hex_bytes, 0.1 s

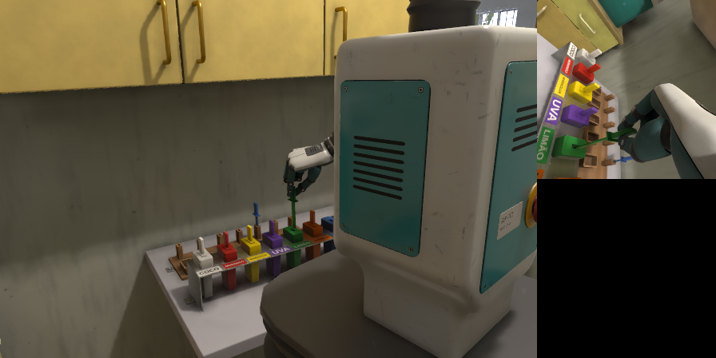R 51 305 912, -31 90 32, -94 -26 -20, 0, tips 10 38 123, 17 53 126, 6 45 63, -10 43 56, -22 42 51. Base. Camera 517, -1 28 96, 100 3 0

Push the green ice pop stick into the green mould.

81F7EF82E800800800FF8800800800800800800800800800800800800800800800800800800
